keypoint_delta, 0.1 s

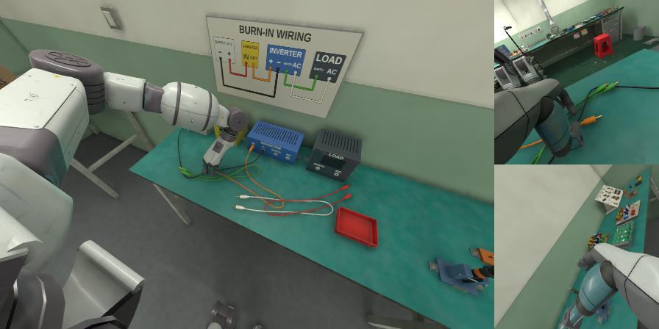R 591 322 -98, -2 19 98, 99 13 -1, 119, tips 21 -14 152, 30 130 154, 6 130 155. L -154 598 466, -16 98 9, 47 0 88, 6, tips 24 -39 133, 26 -77 135, 9 -54 93. Base. Head 26 51. Camera 624, 0 77 63, 100 0 0

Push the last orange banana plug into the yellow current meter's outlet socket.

R500500500t500500500 L498501501502501504498501496t500499500i500501500m500500499 B500500500
